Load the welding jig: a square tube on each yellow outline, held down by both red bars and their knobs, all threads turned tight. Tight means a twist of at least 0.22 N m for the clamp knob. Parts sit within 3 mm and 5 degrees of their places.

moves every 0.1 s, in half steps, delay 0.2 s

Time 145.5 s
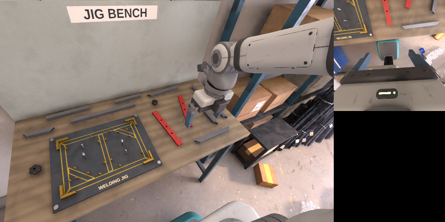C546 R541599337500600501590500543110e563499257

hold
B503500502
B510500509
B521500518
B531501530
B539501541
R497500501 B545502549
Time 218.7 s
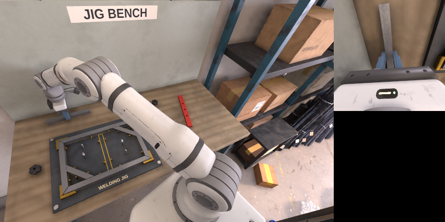C546 R390666385499600501548501412020e460567339

R514420490500490500500
R530412474500480500500
R544426464500468500500
R552454459500462500500
R556480457498460499500
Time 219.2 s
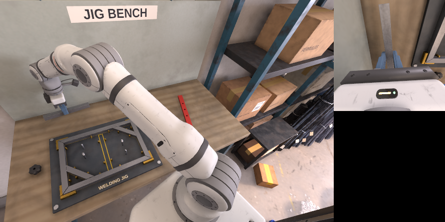C546 R394652382499600501556501417020e464556336

R555492454498458499500
R556496453498458499500
R556496453500458500500
R557498455500460500500
R557498455501458498500
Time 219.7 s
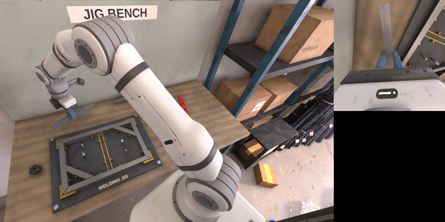C546 R407648371499600500581501442020e472539330

R557498455501458498500
R556496453500458500500
R558496454498460499500
R557498455498460499500
R557498455500460500500
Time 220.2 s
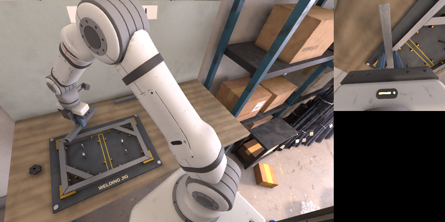C546 R421648359499600501597501475020e480528324

R557498455500458500500
R558496454500458500500
R555498454498460499500
R555500454500460500500
R555500454501460498500
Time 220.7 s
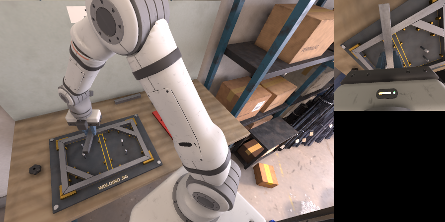C546 R435648348499600500599501511020e487519318

R553506458501462498500
R547516463498466499500
R532524475498476499500
R520526484500486500500
R509524494
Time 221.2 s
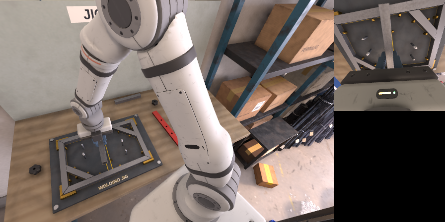C546 R448651338500600500591500542020e493514313

R504522498
R500516500
R498512499
R500506500
R500504500
